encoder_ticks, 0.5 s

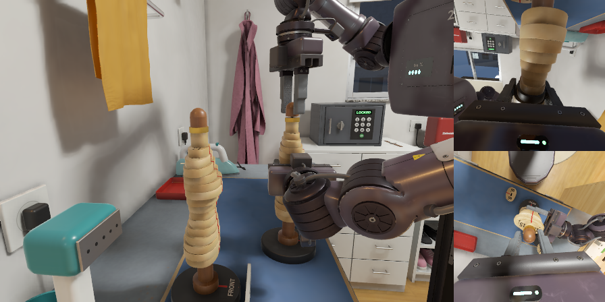R joints 130 16 -112 101 -73 34 168, 479 -29 324, 0 0 -100, -8 100 0, 34. L joints 71 37 -108 83 7 62 62, 470 -38 202, -35 -94 0, 94 -35 0, 55. Torso joints 836. Base. Camera 731 435 350, -23 -95 -21, -97 24 -2
3527,2225,774,3192,1223,2440,3962,34,2857,2470,824,2996,2123,2759,2754,55,836,0,0,2048

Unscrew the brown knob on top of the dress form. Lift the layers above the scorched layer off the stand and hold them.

3526,2226,774,3193,1223,2438,3961,0,2857,2469,823,2995,2123,2759,2753,45,836,0,0,2048
